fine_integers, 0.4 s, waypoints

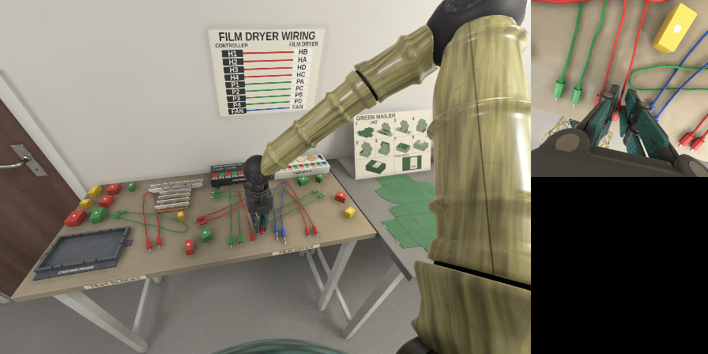R 580 -139 42, -2 1 -100, -2 -100 -1, 13. Base. Head -17 38. Camera 134 -26 610, 75 -23 -62, -29 -96 0
57968,-13882,4201,-31359,273,307,1270,0,0,0,-2944,6617

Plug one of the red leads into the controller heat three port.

59847,-12285,11605,-30690,306,-6938,0,1,1,2,-2939,6617
